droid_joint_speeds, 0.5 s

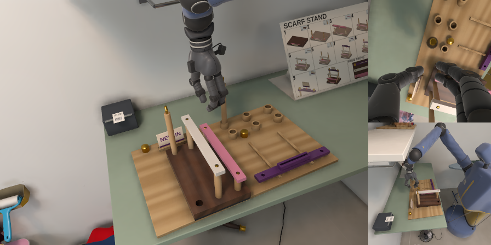R joints 137 7 -123 95 -63 42 -30, 744 59 158, 2 -4 -100, -91 -41 0, 27, tips 0 -26 176, 15 24 178, -15 24 178. Torso joints 422. Base. Camera 90 203 607, 78 -7 -62, -19 -97 -12

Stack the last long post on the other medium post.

[-0.03, 0.03, -0.04, 0.00, 0.02, -0.02, -0.06, 0.82, 0.000, 0.000, 0.000, 0.000, 0.000, 0.000, 0.000, 0.000, 0.000, 0.000, 0.000, 0.000, 0.000]
